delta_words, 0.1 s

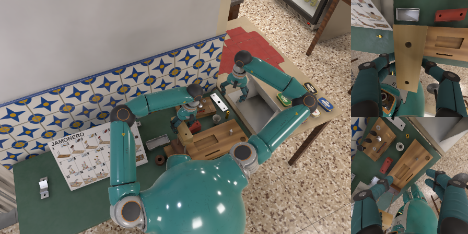R 268 988 815, -1 100 0, 93 1 -38, 68, tips 0 -43 145, 12 42 147, -12 42 147. L 21 1033 659, -20 97 -9, 88 22 41, 45, tips 0 31 145, 12 -31 146, -12 -31 146. Base. Camera 1336, -1 82 57, 100 1 0

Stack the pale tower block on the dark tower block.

R down 1 tipaway 0 close 1t500499500i500500500m500500500 L down 33 tipaway 0 close 15t500473491i500520494m500520494 B500500500
